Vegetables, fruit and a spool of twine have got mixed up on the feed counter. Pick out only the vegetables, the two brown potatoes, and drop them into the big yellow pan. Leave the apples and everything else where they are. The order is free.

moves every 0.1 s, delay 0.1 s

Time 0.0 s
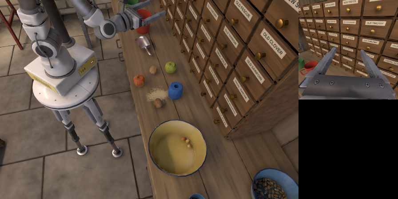C557 R504612435574507567567505426080e400545404

hold
R500501500
R502507501499500501500
R505517503497499504500
R509528505495498506500
R511540507493497508500
R511552508491497510500e537508508
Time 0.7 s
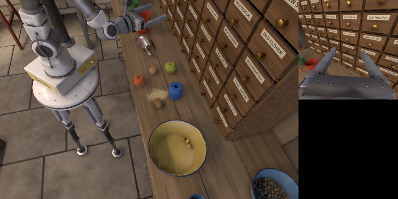C557 R505619436572513568568505427080e405546405

R509561509488496512500e541512512
R506569509486495513500e544515516
R504575508485494513500e546520518
R500579507484493514500e546524522
R495578504483492513500e543526524
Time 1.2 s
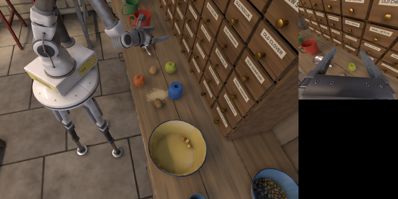C557 R510656441559545567574505432080e432556414

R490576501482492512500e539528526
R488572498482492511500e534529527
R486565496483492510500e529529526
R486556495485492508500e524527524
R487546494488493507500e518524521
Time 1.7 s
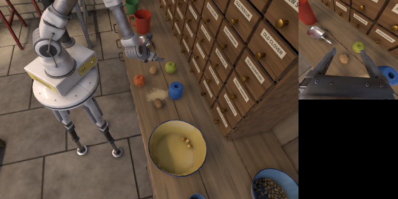C557 R504693440537574556582501443080e450571427

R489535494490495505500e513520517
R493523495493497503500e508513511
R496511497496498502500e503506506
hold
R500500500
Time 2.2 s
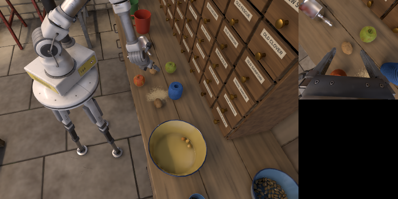C557 R500707438528583548586500449080e454577432

hold
hold
R511503488
R521508478501501500500
R523518480
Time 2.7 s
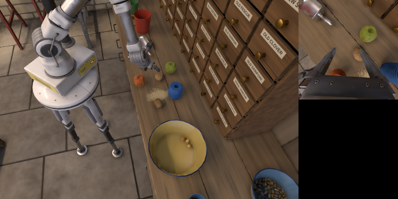C557 R503707435528583548586500449080e457580430

R517525492
R511526501
R507521504500500499494e511519505
R503513504e506512505
R501506502500500500494e503506503
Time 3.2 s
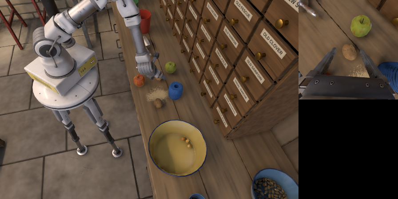C557 R510718432528583549586500449074e464589429

hold
R500500500500500500494
hold
R500500501500500500494
hold
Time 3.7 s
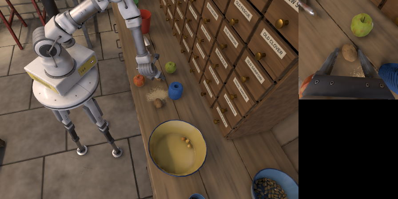C557 R510719433529583549586500449056e465591430

R500500500500500500494
hold
R500500500500500500494
hold
R500492496500501500494
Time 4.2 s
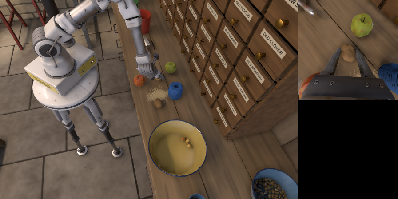C557 R510719433529583549586500449048e465591430

R499477488500503501500
R500465476501506502494
R501463463501511504500
R501466454502514505500e487477482
R502470450502516504500
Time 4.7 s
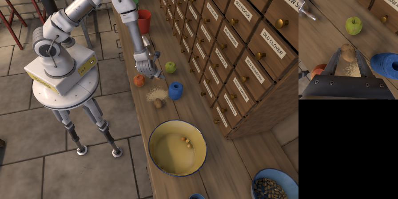C557 R510706421531583546579504439047e458579423

R503475448502517504500
R505478446501518503500
R506480445501518502500
R506483445501518502500e499497482
R508486443501519501500e502500484
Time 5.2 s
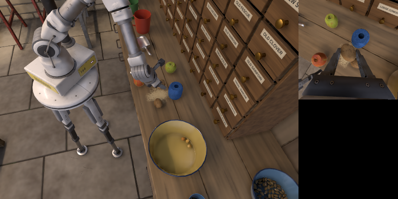C557 R512694396539584538559510420047e455574414

R509489442501520500500e503503483
R510491441500520499500
R511494442499520499500
R512497442498520499500
R513500441497520498500
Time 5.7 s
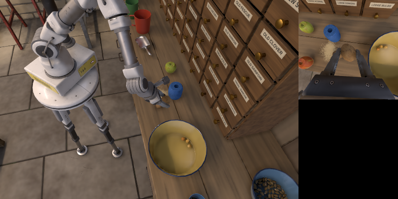C557 R517689363550584522524511404047e458576402

R514503441497519498500e512516486
R514507441496519498500
R515512445494518497500
R514516452493516497500
R511516465495513498500
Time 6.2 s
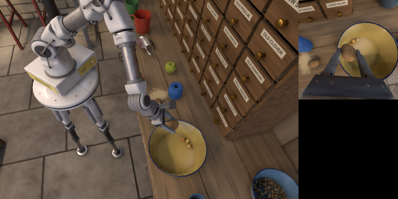C557 R525692333557582498491504400047e464586395

R506509482
hold
R500499500499500500500
hold
R500502501
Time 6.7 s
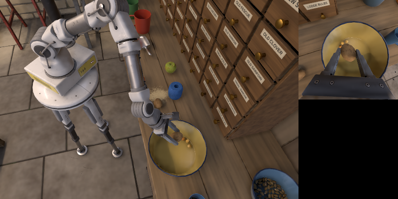C557 R527696326557581490482500402047e466589393

R504514501e507512500
R508529501500499500500e513523498
R510536501
R508534499
R507528498499500500500
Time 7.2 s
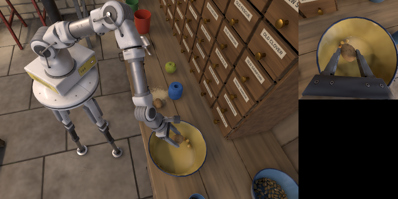C557 R530707327557582491483500401047e471599391

R506522499499500500518
R503514500
R501506500
R500502500
hold
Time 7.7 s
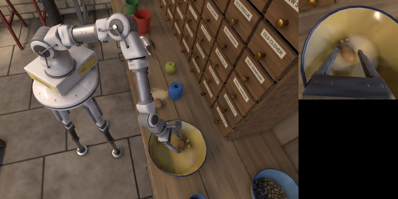C557 R532715326557581490483499401065e473604390

hold
R495481503501502499500e495485508
R490462507501505499500e489467517
R485451515500510499500e483455527
R482453522499513499515e478452534
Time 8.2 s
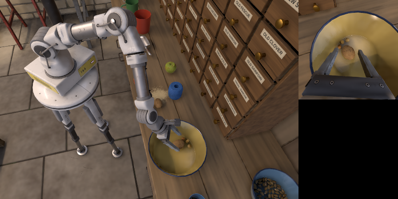C557 R530708327558581488480500402065e471598393

R480459531499515499500e473454539
R479465538500515499500e470458541
R478475545501515500500e470465543
R478484549501514500500
R478494552500514501500
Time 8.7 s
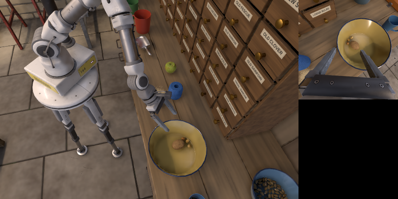C557 R518687347554580472454501411080e454573418

R479503554501514501500
R482512552501514502500
R484519551501514502500
R486527549501514502500
R488534544501513502500e499527543
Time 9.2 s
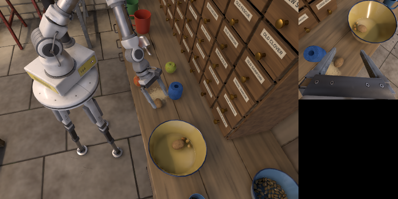C557 R509691374544581461433501426080e446575443

R493539533501512502500e506532534
R497538522501510501500e511531522
R500525511501506501500e509518510
R500509504
hold
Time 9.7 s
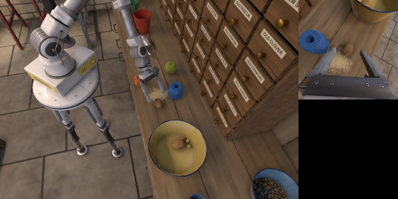C557 R506707387535583456421500438080e449586453

hold
R504513496501500500500
R508526492
R508529491
R505522493500500500494
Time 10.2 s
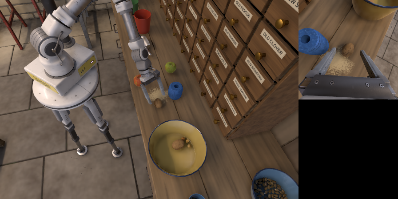C557 R507712385534583456421500439080e453592454

R503513496
R502507499500500500494
hold
R500500500500500499494
hold
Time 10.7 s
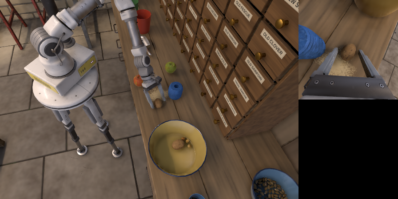C557 R509719384534583456421500439062e456599455

R500500500500500500494
hold
R500500500500500500494
hold
R500500500500500500494
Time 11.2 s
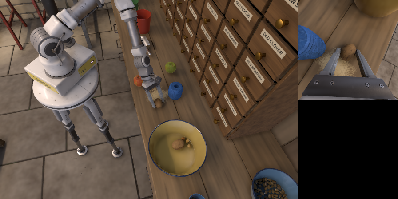C557 R509719383535583456421501439050e456599455

hold
R500500500500500500494
R501490497
R503474492500500500494
R506461483
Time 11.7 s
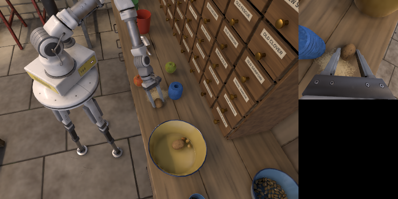C557 R509718383535583456421500439047e456598454

R508457473500499501500
R510459464
R512464458499499500500
R514471455499499500500
R514475452499499500500
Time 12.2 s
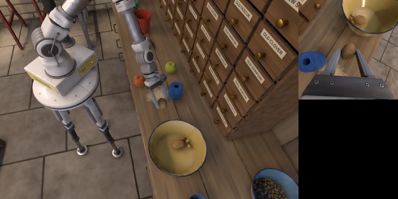C557 R514696366535583456422499437047e454575426

R514480448500499499500
R514486447500498499500
R514491446499498499500
R513496445499498499500
R512502446500498499500
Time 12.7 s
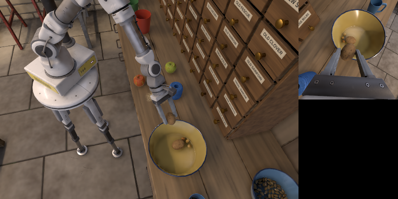C557 R521689342536582456423499436047e453571402

R512508446500498499500
R512513449500498499500
R511517456500498499500
R508515468500498499500
R504508485
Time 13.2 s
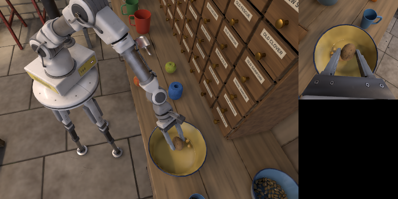C557 R527693315538582457426500433047e454579375

hold
hold
hold
R503515498
R506531495
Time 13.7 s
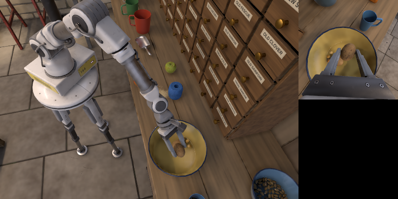C557 R528696311539582458426500432047e455583371

R507538493
R506533494499499500500
R504527495
R504521496499500500518
R502513497
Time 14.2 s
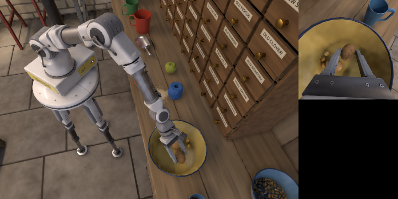C557 R531713308539582457427500432047e465597373

R501506499
hold
hold
hold
hold
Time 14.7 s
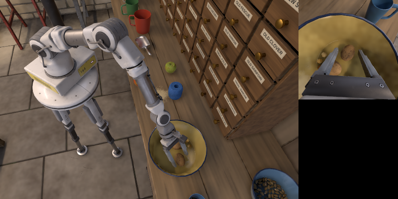C557 R532715308539581457427499432065e466599374

hold
R496483504501500500500
R493465508501500500514
R489452511
R486451515
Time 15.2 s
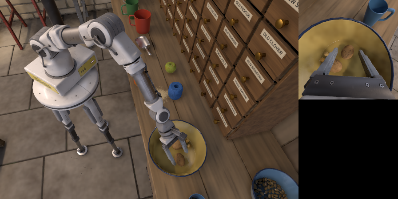C557 R530708309539581458427500432075e462592373

R483451518
R481453521
R481458521
R483465518
R489479512
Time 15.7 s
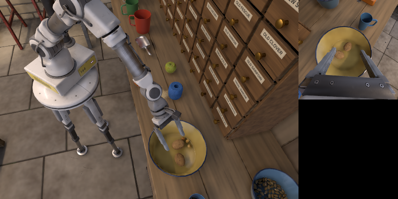C557 R521681320540581458427500432079e443567378

hold
hold
hold
hold
hold
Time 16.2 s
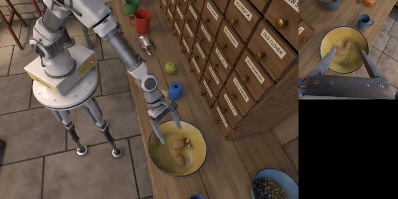C557 R519678322539582458427500432079e441566379

hold
hold
hold
hold
hold
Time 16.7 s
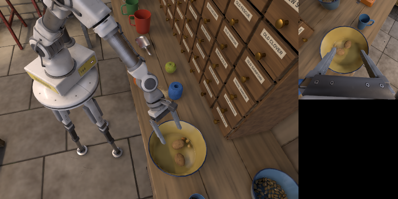C557 R519678322539582458427500432079e441566379

hold
hold
hold
hold
hold
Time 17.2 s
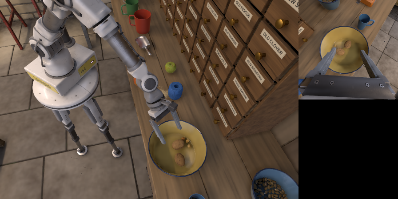C557 R519678322539582458427500432079e441566379

hold
hold
hold
hold
hold
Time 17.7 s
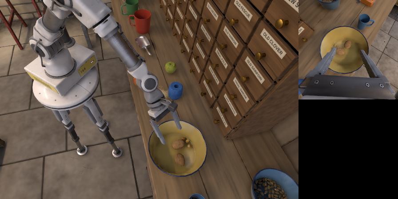C557 R519678322539582458427500432079e441566379

done
